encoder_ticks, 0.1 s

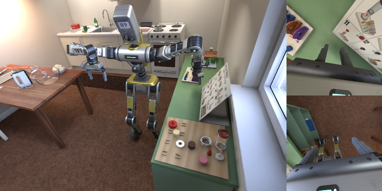R joints 116 44 -91 112 -66 98 -111, 373 -155 306, 0 0 -100, 0 -100 0, 110. L joints -41 128 -96 129 -80 -42 -74, -65 516 87, -8 15 -98, 89 45 0, 38. Torso joints 430. Base. Camera 1154 533 831, -74 -33 -59, -34 93 -10
3371,2546,1008,3317,1297,3168,788,110,1587,3510,953,3516,1142,1576,1204,38,430,0,0,2048

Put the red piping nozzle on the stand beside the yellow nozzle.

3370,2545,1007,3315,1296,3168,787,110,1587,3510,954,3516,1142,1576,1205,38,430,3,0,2048
